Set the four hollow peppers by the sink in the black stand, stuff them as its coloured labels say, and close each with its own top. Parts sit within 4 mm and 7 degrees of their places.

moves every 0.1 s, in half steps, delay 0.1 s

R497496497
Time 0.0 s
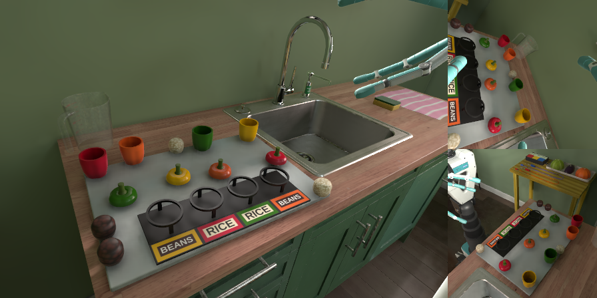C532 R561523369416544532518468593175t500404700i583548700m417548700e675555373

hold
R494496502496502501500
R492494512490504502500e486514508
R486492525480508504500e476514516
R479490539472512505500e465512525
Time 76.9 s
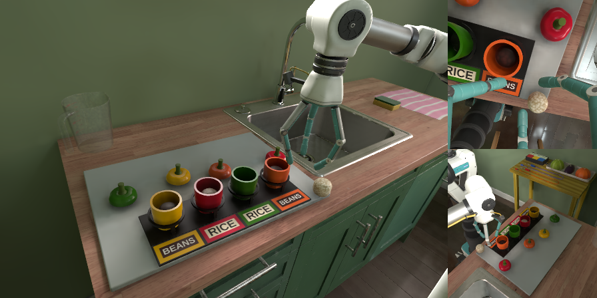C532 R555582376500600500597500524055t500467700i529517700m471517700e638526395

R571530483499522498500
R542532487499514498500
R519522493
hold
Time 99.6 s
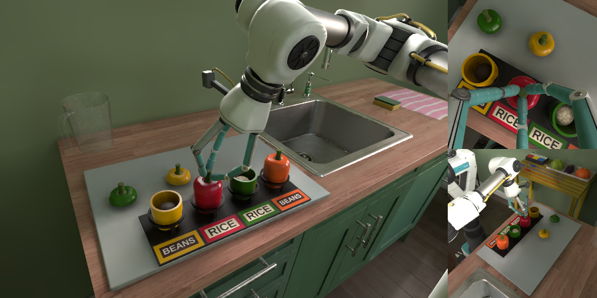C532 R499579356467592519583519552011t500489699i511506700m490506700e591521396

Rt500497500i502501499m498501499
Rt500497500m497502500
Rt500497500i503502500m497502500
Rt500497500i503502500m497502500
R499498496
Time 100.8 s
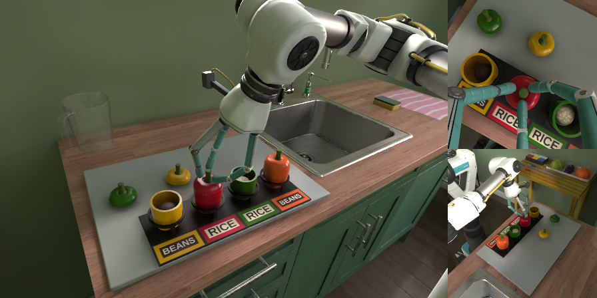C532 R499579356467592519583519552022t500482699i515508699m485508699e591521396

R480424521503500503500
R461444548505500507500
R443482572506500509500
R430528588506500510500
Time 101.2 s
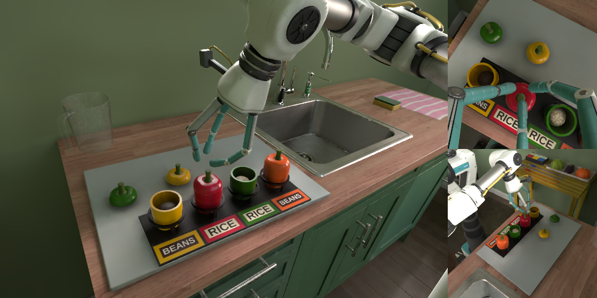C532 R496570359466592520583520552022t500482699i515508699m485508699e592515395

R427560592506500510500
R436574582506502510500
R446574569506502509500
R462562550505500507500
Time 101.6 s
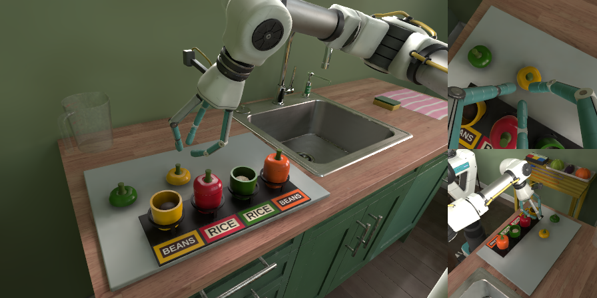C532 R485576372461589523582522552022t500482699i515508699m485508699e591521396

R474546532504500505500
R485528517
hold
hold
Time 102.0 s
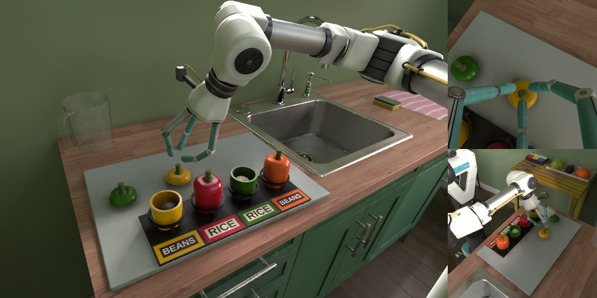C532 R480584379459588524582524552022t500482699i515508699m485508699e591527397

hold
hold
R499508496
R498518494
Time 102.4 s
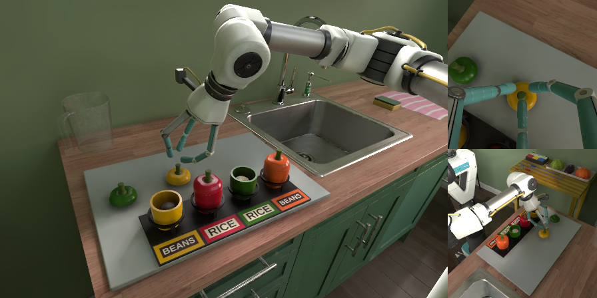C532 R480585380458588525582524552022t500482699i515508699m485508699e591527397

R498532494
R500542494
R500540496
R500532496
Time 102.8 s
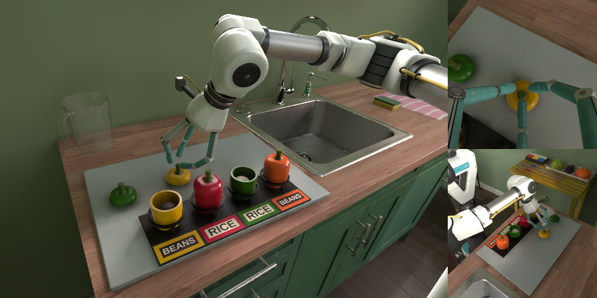C532 R480590380459588525582524552022t500482699i515508699m485508699e591529397

R499518498
hold
hold
hold
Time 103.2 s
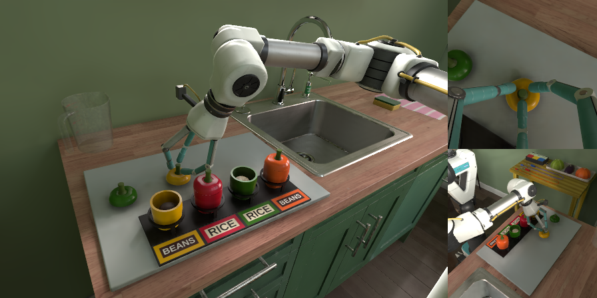C532 R480593380458587525582524552022t500482699i515508699m485508699e591531397

hold
Rt500502500i498499500m501499500
Rt500504500i496498500m503498500
Ri496498500
Rt500504500i496498500m503498500
R499498496t500504500i496498500m503498500
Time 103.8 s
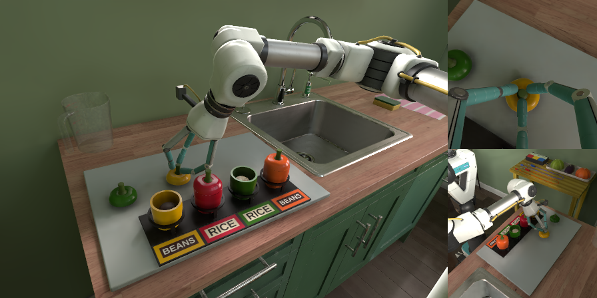C532 R480593380458588525582524552014t500487699i511506699m488506699e591532397

Rt500504500i496498500m503498500
Rt500499500i499500500m504498500
Rt500503499i495497498m504498499
Rt500507498i491494496m508496497
Ri491495496
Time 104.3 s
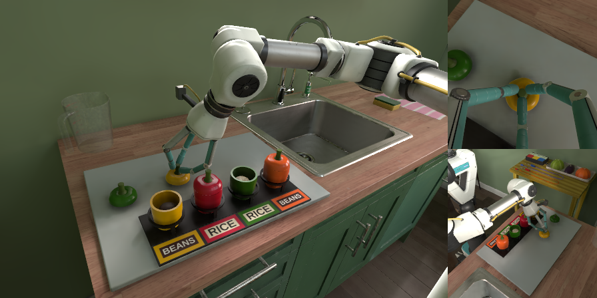C532 R480593380458588525582524552010t500488699i510505700m490505699e591532397

R499496496t500507498i491495497
R499484496m507496497
R500468494i491494497
R500438483499496498500
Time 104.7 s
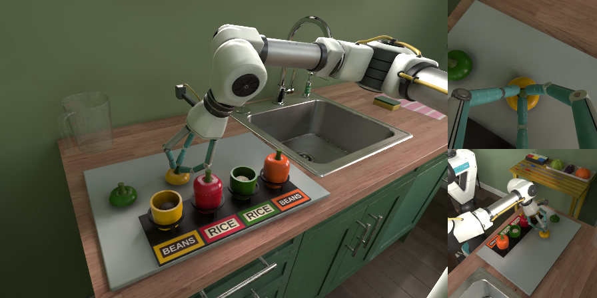C532 R479593379459588525582524552008t500489699i508506699m491505699e591531397

R499414464499494496500
R496402435497490493500
R494408403496488489500
R492426378496484489500
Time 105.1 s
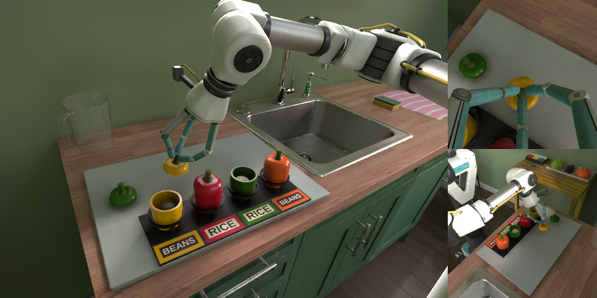C532 R479581374460589522580523555008t500489699i508506700m491505699e589526396

R493448363494484490500
R496468366494486490500i493493496
R497484379496488491500e439472473
R498498408497492493500e455482479
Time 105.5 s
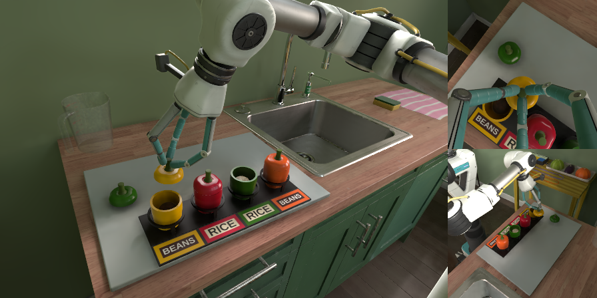C532 R479573354463591517577520560008t500489699i509505699m491505699e579519392

R498508436e471496488
R499508464e488504496
hold
hold
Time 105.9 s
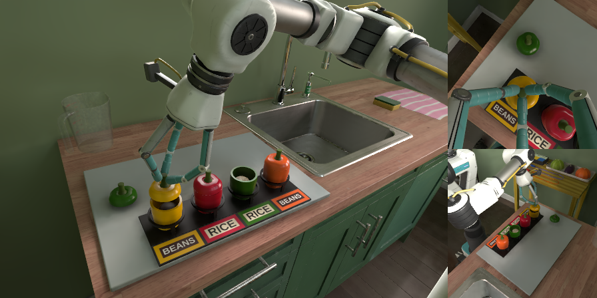C532 R479574344465592515576519562008t500489699i509505699m491505699e572517389

hold
hold
R499506496
R499512496
R499520496
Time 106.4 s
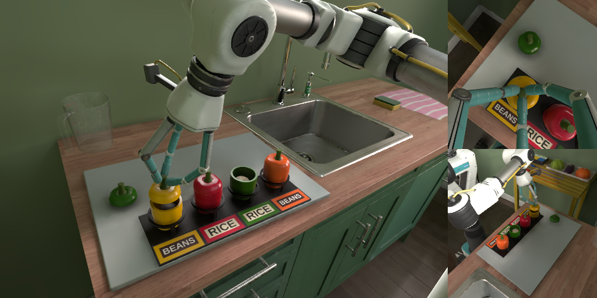C532 R479574344465592515576519562008t500489699i509505699m491505699e572517389

R499524496
R497522497
R497516497
hold
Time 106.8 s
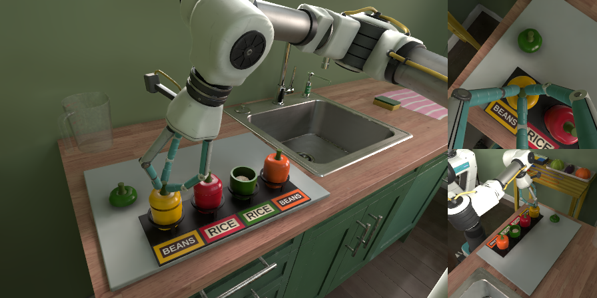C532 R478578344465592515576519562008t500489699i509505699m491505699e572519389

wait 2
Rt500505498i495494498m505497498
Rt500502499i498498499m502499499
Rt500499500i500501500m499500500
Rt500499500i501501500m499501500
Rt500498500i502501500m498501500
Rt500498500i502501500m498501500
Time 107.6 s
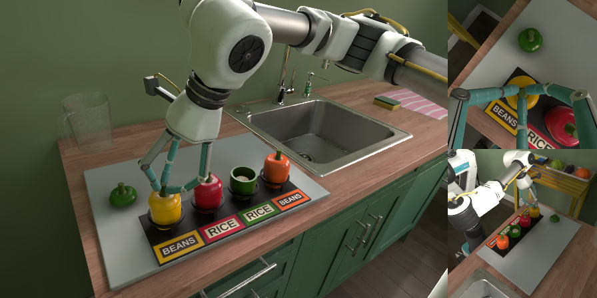C532 R478579344465592515576519562012t500487699i510506699m489506699e571519389

Rt500496500i504502500m496502500
Rt500496500i504502500
Rm497502500
hold
hold
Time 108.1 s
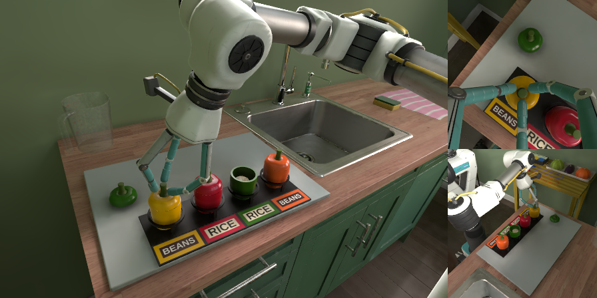C532 R478579344465592515576519562022t500483699i515509699m485508699e571519389

hold
R499488498
R499472498500498500500
R496446500501498502500
R488426503501496504500
R466422518502494506500
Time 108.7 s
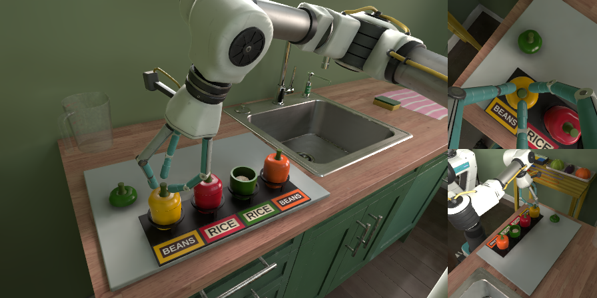C532 R478576344465592515575519563022t500483699i515509699m485509699e572518389

R442436534503490507500
R420478547503490507500
R410522555504488509500
R408558556504488511500
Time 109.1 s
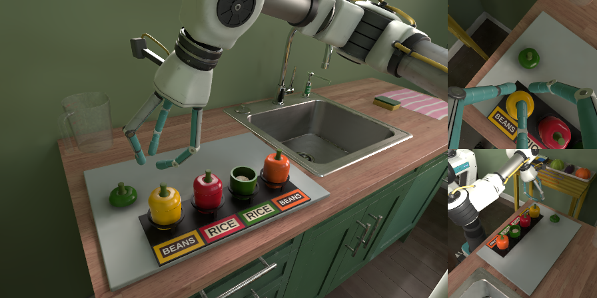C532 R471566348461591514572521566022t500483699i515509699m485509699e571514388

R414576554504488511500
R426580547504490509500
R441576536503492507500
R460562523
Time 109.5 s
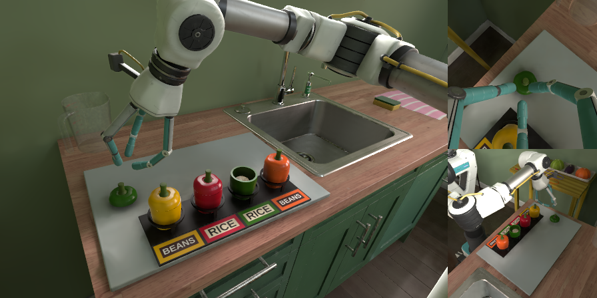C532 R457576357456589513567523571022t500483699i515509699m485509699e567522388

R477546512502496506500
R489528504501498504500
R496514500
hold
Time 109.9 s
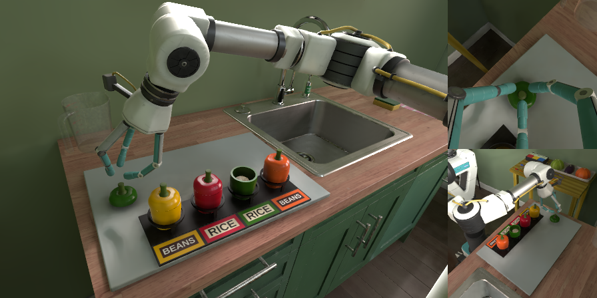C532 R452584360454588513565524573022t500483699i515509699m485509699e566528388

hold
hold
hold
R499508496
R498518494
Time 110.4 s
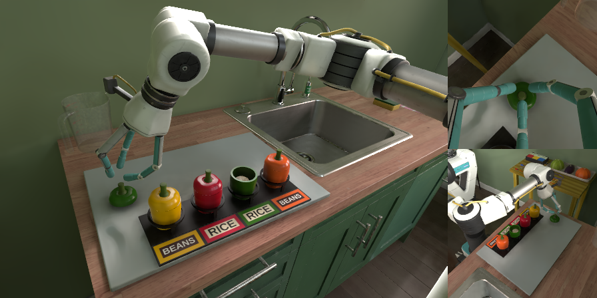C532 R452585360453587513564524573022t500483699i515509699m485509699e566528388

R500534494
R500542494
R500540496
R499532496
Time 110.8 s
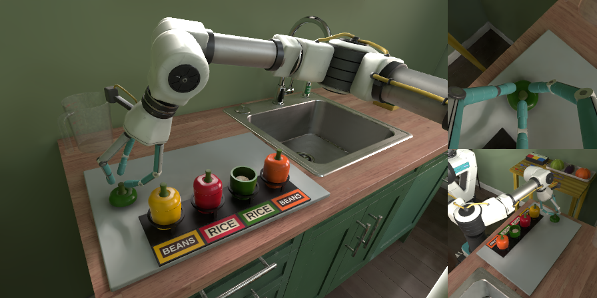C532 R452590360453587512565524572022t500483699i515509699m485509699e566531388

R499520496
hold
hold
hold
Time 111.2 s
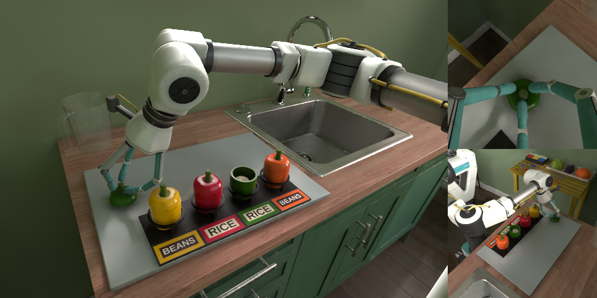C532 R452593359453587512564524573022t500483699i515509699m485509699e566533388

hold
R499498498t500504500i496498500m503498500
hold
Rt500504500i496498500
Rt500504500i496498500m503498500
Rt500504500i496498500m503499500
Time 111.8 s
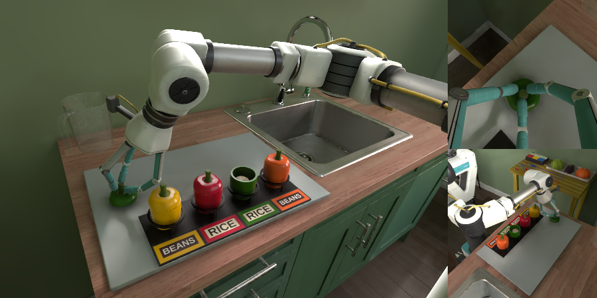C532 R452593360453587512564524573014t500487699i511507699m488507699e566533388

Rt500504500i496497500m503499501
Rt500501500i498498499m501500500
Rt500505498i493495497m506496498
Rt500506497i491495496m508495496
Rt500508497i490494496m509495496
R501492497m508495497
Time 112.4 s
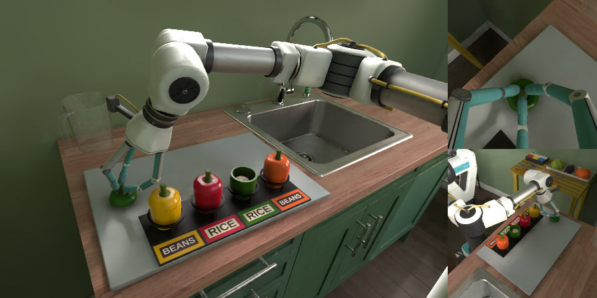C532 R452593360453587513564524572009t500489699i509505700m490506699e566533388

R501478497
R506454498
R514426499500502500500
R532406500499504498500
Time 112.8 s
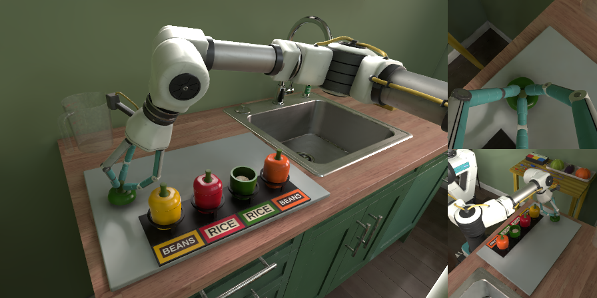C532 R452591360453588513565524572008t500490699i508506699m490505699e567532388

R557396503499508496500
R582400506498512494500
R605416510498514494500
R622434509498514494500
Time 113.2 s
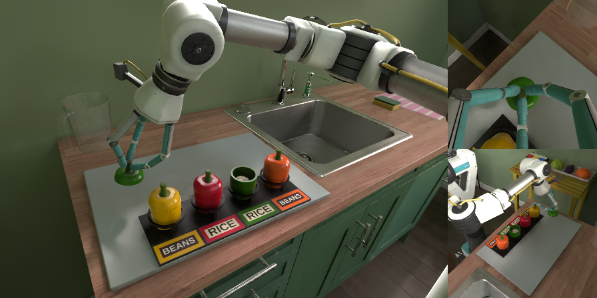C532 R459577361455588513567524570008t500490699i508506699m490505699e571524390

R632450512497514493500
R638458512497516493500
R638462512499516492500
R638466512499516492500
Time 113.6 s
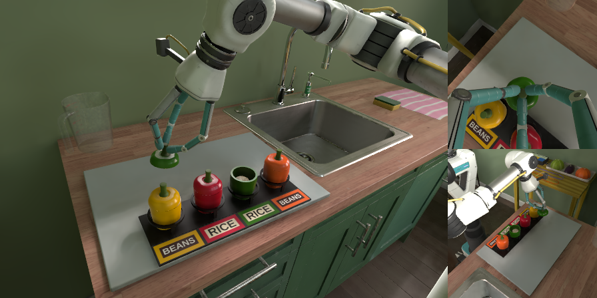C532 R479568363458589516573523564008t500490699i508506699m490505699e585518394

R638468512499514492500
R638478512497514493500
R637496510497514493500
R620522510497514493500
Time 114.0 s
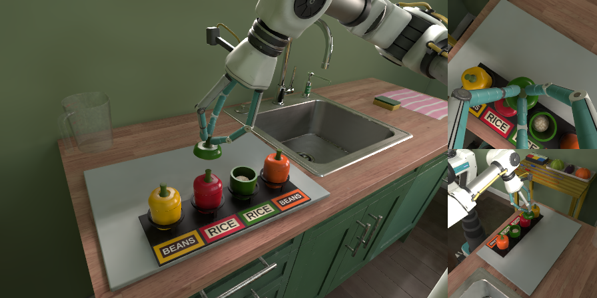C532 R501563365462591518579521558008t500490699i508506699m490505699e602516397

R593548506497512493500t500506498i491493496m509496497
R560560504
R530558501499506496500e538526502
R513542499
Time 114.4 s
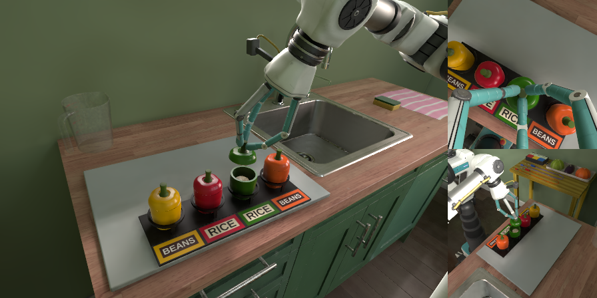C532 R517569367466592519583520553008t500490699i509505699m490505699e616519398

R505524496
hold
hold
hold
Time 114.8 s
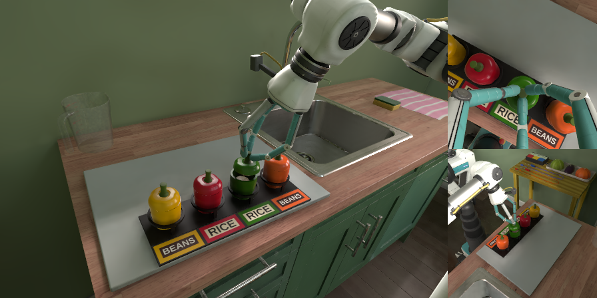C532 R519574367467592519584519551008t500490699i509505699m490505699e618521398

R499498496
hold
R499502496
R497506499
R497514499
R498522501
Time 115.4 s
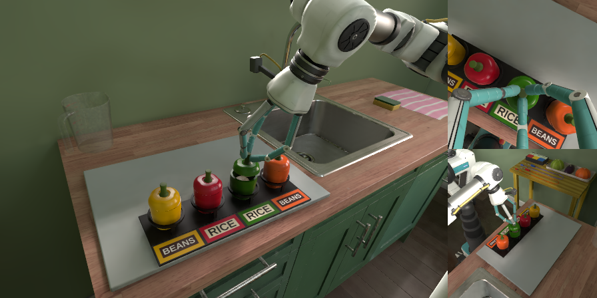C532 R519575367467592519584519551008t500490699i509505699m490505699e617521398

R500524500
R503520497
R503512497
hold
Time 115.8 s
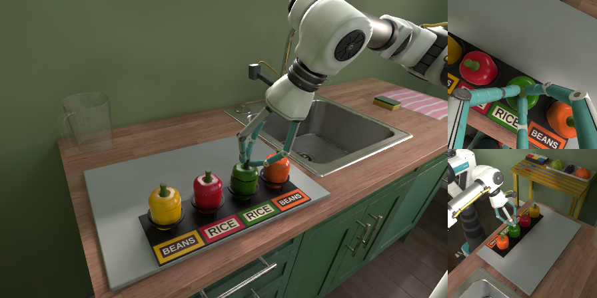C532 R519578368467592519584519551008t500490699i509505699m491505699e618523398

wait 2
R503500497
hold
Rm507495497
hold
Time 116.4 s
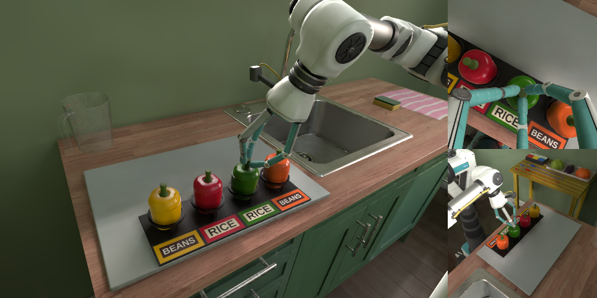C532 R520579368467592519584519551008t500490699i509505699m491505699e619524398

hold
Rt500505499i493495497m505497498
Rt500502499i498498499m502499499
Rt500499500i501500500m499500500
Rt500499500i501501500m499501500
Rt500498500i501501500m498501500
Rt500498500i502501500m498501500
Rt500496500i503502500m496502500
Ri504503500m497502500
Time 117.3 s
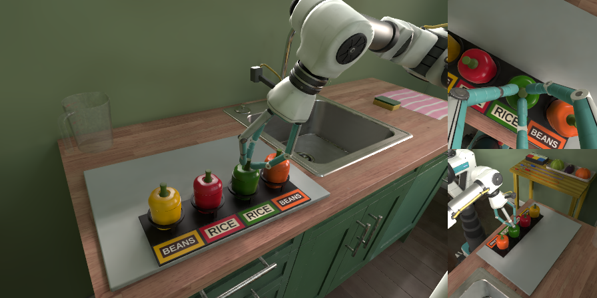C532 R520579368467592519584519551014t500486699i511506700m488506699e619524398

Rt500497500i503502500
hold
Rm499501501
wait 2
R500488496t500494500i505503500m495503500
R500474496t500488500i510506500m490506500
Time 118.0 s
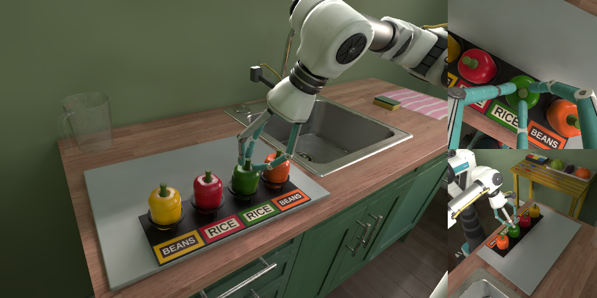C532 R520579368467592519584519551023t500483699i515509700m484509700e619524398

R500452496t500485500i514508500m487508500
R504430494t500489500i510506500
R514412488
R527402481
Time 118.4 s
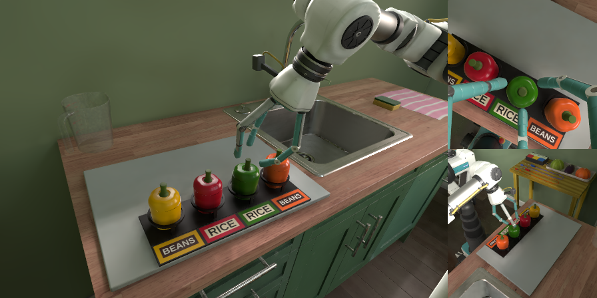C532 R520572367467592519584519551054t500467699i529517700m471517700e618521398

R537410474
R541424473
R535444475
R527462481
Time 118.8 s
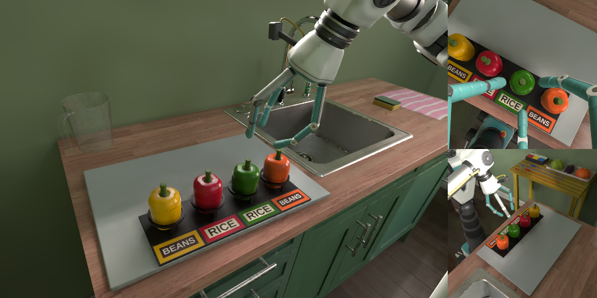C532 R526559364467592519584519551055t500466699i529517700m471517700e621514397

R516476485
hold
hold
hold
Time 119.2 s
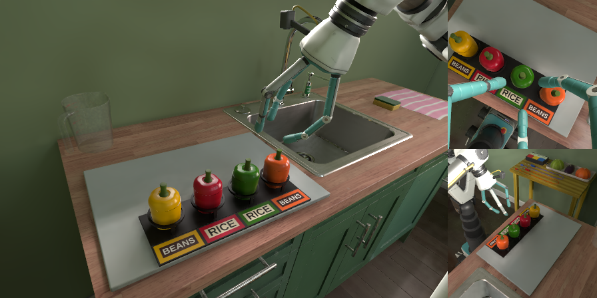C532 R529555363467592519584519551055t500466699i529517700m471517700e623512396

hold
hold
hold
hold
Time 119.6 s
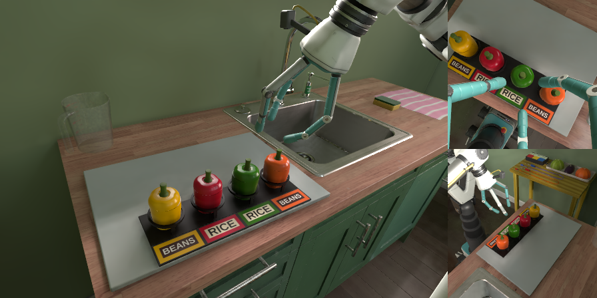C532 R529555362467592519584519551055t500466699i529517700m471517700e622511396

hold
hold
hold
hold
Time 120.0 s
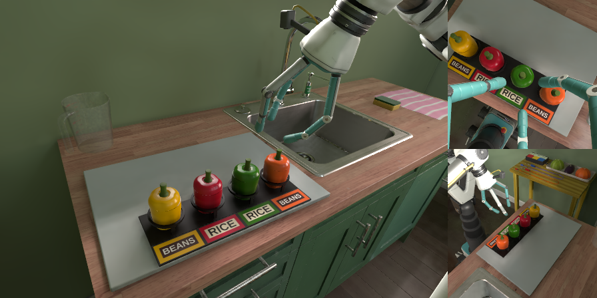C532 R529555363467592519584519551055t500466699i529517700m471517700e622511396

done
